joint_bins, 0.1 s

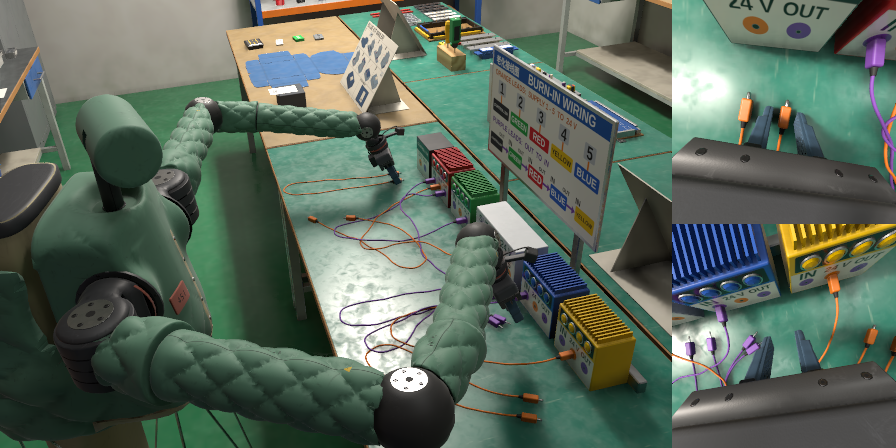R joints 95 28 -97 101 70 -73 66, 841 26 101, 42 8 -91, 19 -98 1, 31. L joints 95 94 -104 95 86 -56 6, 654 825 19, 42 3 -91, 7 -100 0, 31. Torso joints 552. Camera 517 -1076 1024, -3 85 -52, 100 -1 -7

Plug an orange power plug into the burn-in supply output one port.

128 128 128 128 128 128 128 71 128 128 128 128 128 128 128 71 128
